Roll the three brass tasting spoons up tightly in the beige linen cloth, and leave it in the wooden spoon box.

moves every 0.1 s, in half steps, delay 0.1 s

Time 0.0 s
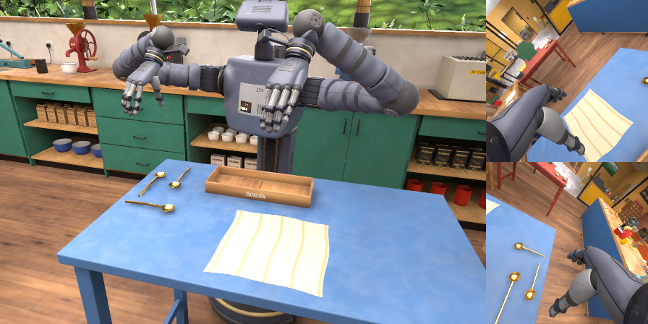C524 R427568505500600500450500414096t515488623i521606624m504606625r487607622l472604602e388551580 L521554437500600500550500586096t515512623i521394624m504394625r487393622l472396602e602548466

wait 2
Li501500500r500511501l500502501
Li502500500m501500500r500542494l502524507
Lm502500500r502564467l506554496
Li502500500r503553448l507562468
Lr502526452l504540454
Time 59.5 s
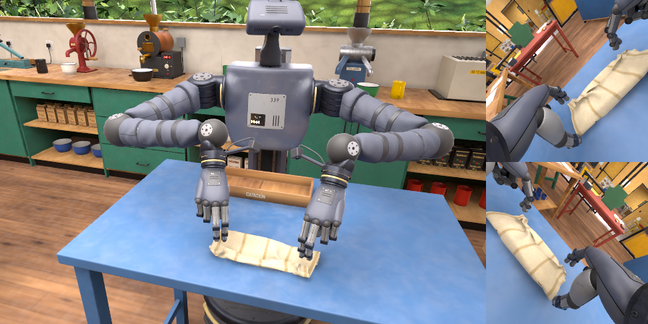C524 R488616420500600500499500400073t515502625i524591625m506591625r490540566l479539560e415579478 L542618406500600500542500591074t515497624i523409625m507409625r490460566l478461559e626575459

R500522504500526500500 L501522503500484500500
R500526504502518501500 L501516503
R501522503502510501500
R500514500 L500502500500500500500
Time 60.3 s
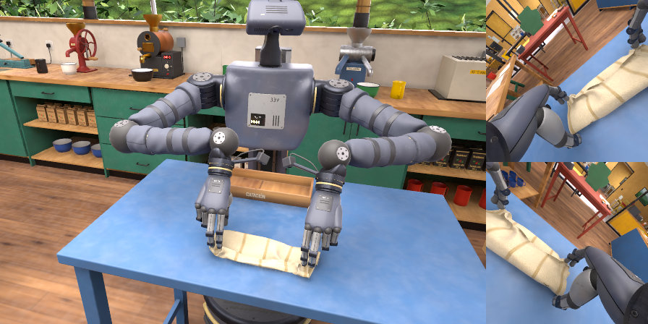C524 R488622421500600500481500402073t515502625i524591625m506591626r490540566l479539560e418582477 L542622406500600500533500594074t515497624i523409625m507409625r490460566l478461559e626576459

R498510499495502501500 L499506502497500501500t500494500i500506500m500505500
R497518501492504502500 L500512504495502501500t500494500i500506500m500505500
R497524501492504502500 L500514507493502503500t500495500i500506500m500505500
R499520502493502500500 L500516507493502503500t500495500m500505500
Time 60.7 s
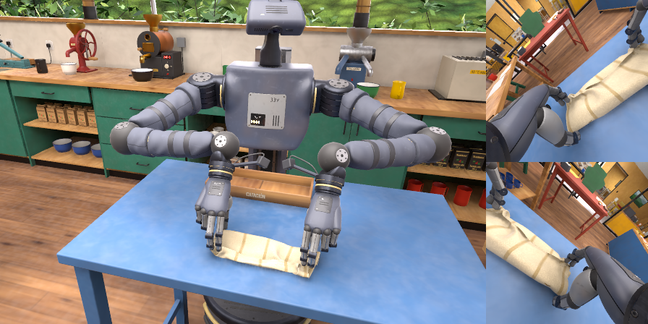C524 R488624421499600496479496402073t515502625i524591625m506591626r490540566l479539560e418583477 L542624407499600498533503594063t515492624i523415625m507414625r490460566l478461559e626577460

R499514502495502501500 L500518504495502501500m500502500l501500500
L501514503496502502500m500502500
L501508503497502501500t500497500i500502500m500502500
Lt499500500i500500501m500501500
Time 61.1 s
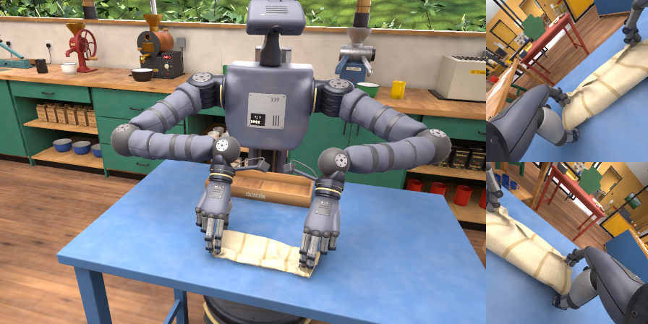C524 R488626421498600493478493403073t515502625i524591625m506591625r490540566l479539560e418585478 L542627407497600494535507593054t515488624i523419625m507418625r490460566l479460559e628579462

hold
L498504499i500499500
Rt500501500
Rt500504500i500496500m500496500 Lt500496500i500504499m500504500
R499506497505500499500i500495500m500495500 L499504497505500499500t500495500i500505500m500505500
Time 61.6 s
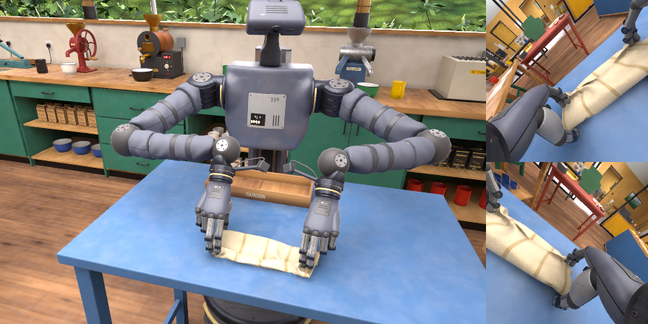C524 R488626421498600493478493403072t515503624i524590625m506590626r490540566l479539560e418585478 L542627408498600494535507593053t515487624i523419625m507419625r490460566l479460559e628579461

R498506496511500497500t500505500m500495500 L500504496509500496500i500505500m500505500
Rt500505500i500495500m500495500 L499504495507500497500t500496500i500505500m500505500
R499502497t500505500i500495500m500495500 Lt500496500i500505500m500505500
Rt500505500i500495500m500495500 Li500505500m500505500
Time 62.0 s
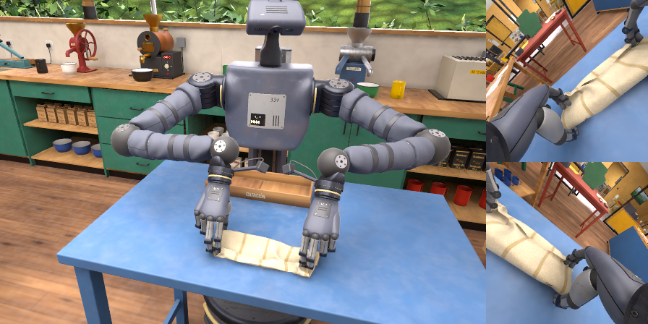C524 R488627421500600498478498402062t515506624i524584625m506584625r490540566l479539560e418585478 L541627407499600498535502594043t515484624i523426625m506426625r490460566l479460559e626579460

Rt500505500i500495500m500495500 Lt500496500i500504500m500505500
Rt500505500i500495500m500495500 Lt500496500i500504500m500505500
R500502500t500505500i500495500m500495500 L500502500t500495500i500504500m500505500
Rt500505500i500495500m500495500 Li500504500m500505500
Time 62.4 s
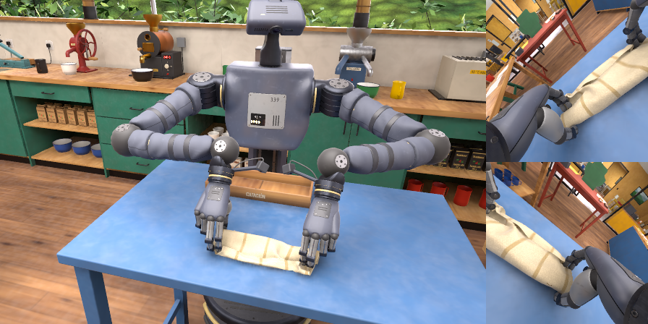C524 R488627421500600498478498402053t515510624i524578625m506578625r490540566l479539560e418585478 L542627407499600498535502594035t515481624i523431625m506432625r490460566l479460559e626579460

R501502503t500505500i500495500m500495500 Lt500495500i500505500m500505500
R501502503t500505500i500495500m500495500 L502502501t500495500i500505500m500505500
R501502503t500505500i500495500m500495500 Lt500494500i500505500m500505500
Rt500505500i500495500m500495500 Lt500494500i500505500m500505500
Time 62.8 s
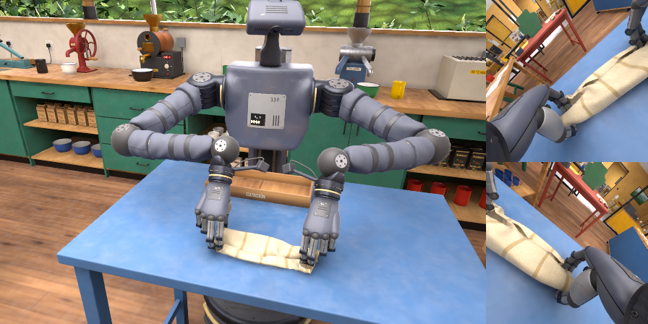C524 R488627421500600498478498402043t515514624i524572626m506572625r490540566l479539560e418585478 L542627408499600498535502594025t515477625i523436625m506438625r490460566l479460559e627579460

R501502503t500505500i500495500m500495500 L500502500t500494500i500505500m500505500
Rt500505500i500494500m500495500 Lt500494500i500505500m500505500
R501502503t500506500i500494500m500495500 L500502500t500493500i500505500m500505500
Rt500506500i500494500m500495500 L502502501t500493500i500506500m500505500
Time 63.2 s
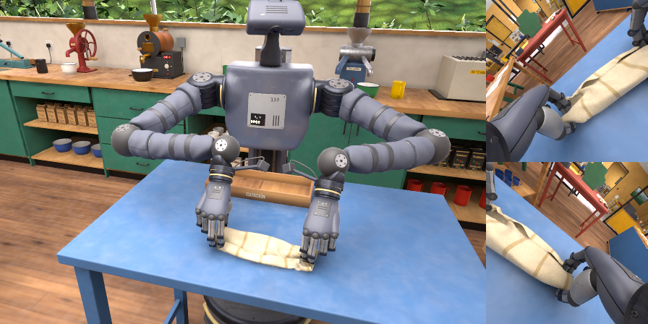C524 R488627422500600498478498402033t515518624i524566626m506566625r490540566l479539560e418585478 L542627408499600498535502594014t515472625i524441626m506444625r490460566l479460559e627579460

R501502503t500506500i500494500m500495500 Lt500493500i500506500m500505500
Rt500506500i500494500m500495500 L500502500t500493500i500506500m500505500
R501502503t500506500i500494500m500495500 L500502500t500492499i500507499m500506500
Rt500506500i500493500m500495500 Lt500492499i500507499m500505500
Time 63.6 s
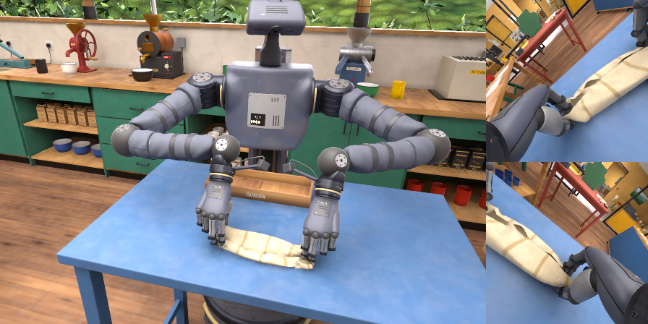C524 R488627423500600498478498402022t515523625i524560626m506560626r490540566l479539560e418585478 L542627408499600498535502594004t515467625i524447626m507449626r490460566l479460559e627579460

Rt500506500i500493500m500495500 L500502500t500491499
Rt500506500i500493500m500494500 Lt501493498i499503499m499503498
Rt500506500i500492499m500494500 Lt501486496i498505498m499507497r500499499l500500499
Rt500506500i499493498m500494500 Lt502481494i497508497m499509495r500500497l500500497
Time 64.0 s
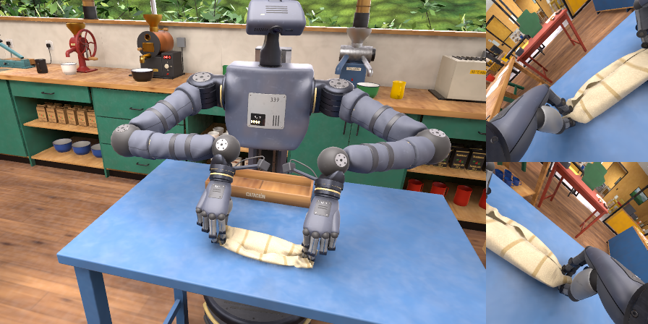C524 R488627423500600498478498402007t515531625i524552626m506553626r490540566l479539560e418586478 L542627408499600498535502594001t514466626i524451625m506450626r490460566l479460559e627579461

Rt500507499m500494499 Lt502480494m499510495
R500502500t500508499 Lr500500497
Rt500508499 Lr500500497l501499498
R500496500t501507498i500498499 L500496500l501499498
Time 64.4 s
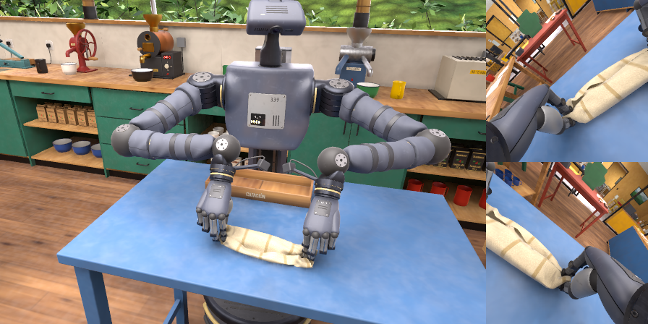C524 R488627423500600498478498402001t515532625i523547625m506549626r490540566l479539560e418586478 L542627408499600498535502594000t514466626i524451625m507450627r490460562l479460556e627579461

R500488500t501512497i499496499m500495498r500500498l500500498 L500488500r500500497l500499498
R500470500t502517494i498493497m499493496r500500497e499480495 L500472500r500500497l500500498
R500456500m499492496l501500497e498472492 L500456500l500500498
R500450500r500500497 L500448500r500499497l500500498
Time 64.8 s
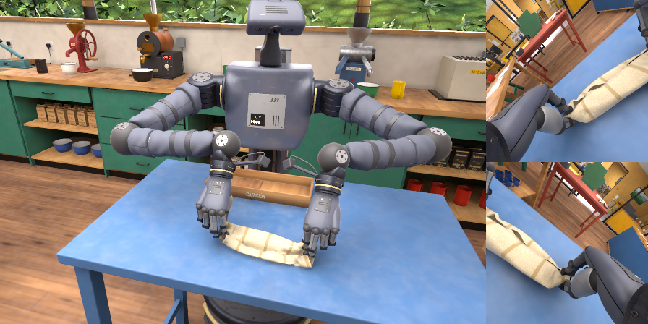C524 R488623423500600498478498402000t515534625i524548625m506549626r490540564l479539558e418584477 L542623408499600498535502594000t514466626i524451625m507450627r490460559l479459554e627577460

R500452500t501516495r500500497l501501498 L500452500l500499498
R500464500l500500498 L500464500
R500478500r500500497l500500498 L500478500r499499499l500499499
R500490500l500500498 L500490500
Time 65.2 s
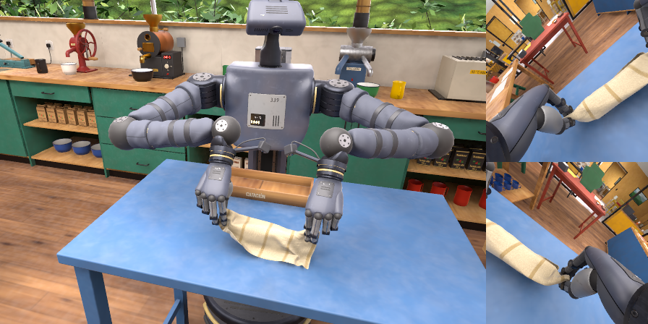C524 R488614423500600498478498402000t515534625i524548625m506548626r491540561l479540555e418579476 L542614408499600498535502594000t514466626i524451625m507450627r491459557l478459551e627574460

Rr500500497l500501498 L500496500r499498499
Rl500501498
Rr499501498l500501498
R499498502l500501498 L499498502
R496490507 L496492507
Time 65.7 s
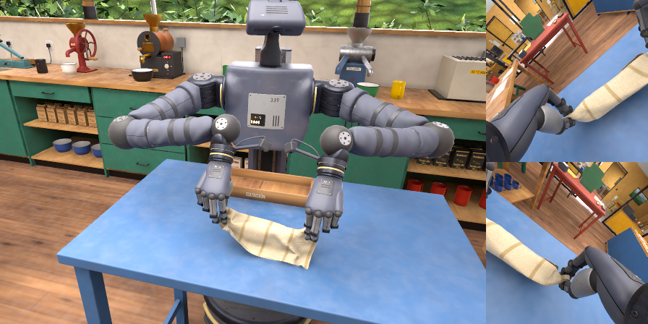C524 R488613423500600498478498402000t515534625i524548625m506548626r490541557l478541552e418579476 L542613408499600498535502594000t514466626i524451625m507450627r490457556l478458551e627573459

R491480511500498500500r500501499 L493482512e498486496
R483466520 L485466521
R477454526r500502499 L479452527
R475448529 L476446532
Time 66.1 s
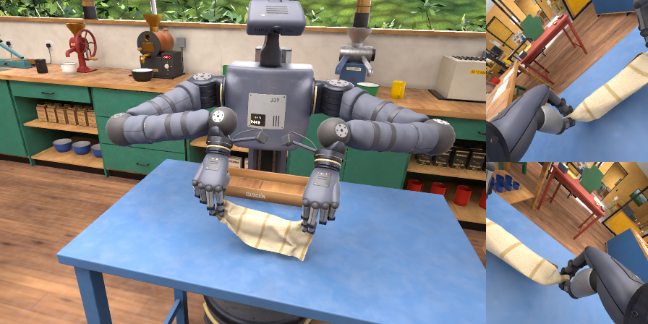C524 R485607426500600498479498402000t515534625i524548625m506548626r490542556l478542551e415576478 L539607412499600498535502594000t514466626i524451625m507450627r490457556l478458551e625570458

R475450529 L477450530
R482460522 L482460522500498500500
R489474514 L489474514
R496486507 L495488509
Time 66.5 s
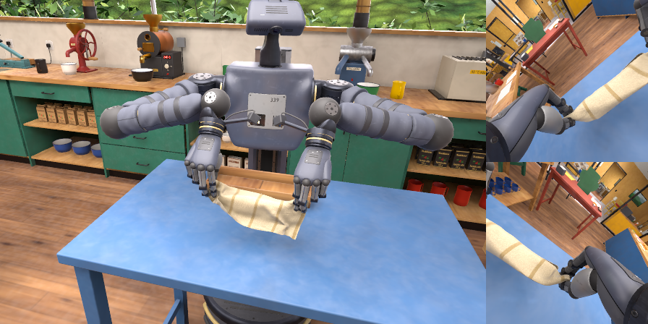C524 R481599431500600498479498402000t515534625i524548625m506548626r490543556l478542551e412572480 L535599417499600498534502594000t514466626i524451625m507450627r490457556l478458551e623567456

hold
hold
hold
R499500502
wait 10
B497500500
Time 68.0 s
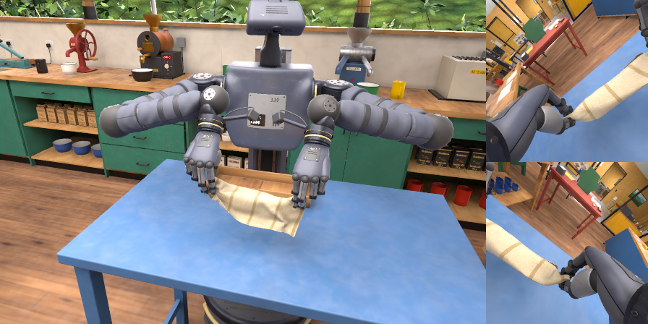C524 R481598432500600498479498402000t515534625i524548625m506548626r490543556l478542551e412572480 L535598417499600498534502594000t514466626i524451625m507450627r490457556l478458551e622566455

B488500500
B475500499
B463500494
R501494510 B453501490
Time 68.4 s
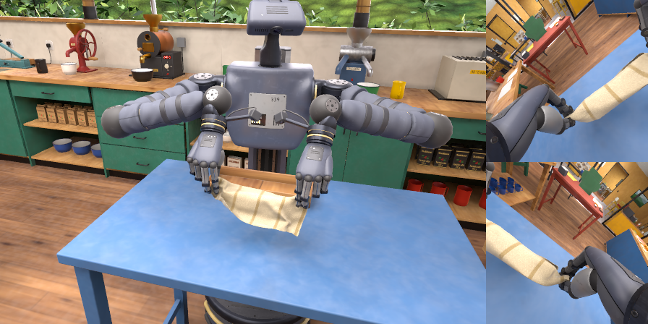C524 R484598437500600499481499402000t515534625i524548625m506548626r490543556l478542551e414572487 L538599423499600499533501595000t514466626i524451625m507450627r490457556l478458551e625566466

B445501491
B439502492
B436502494
B434502495
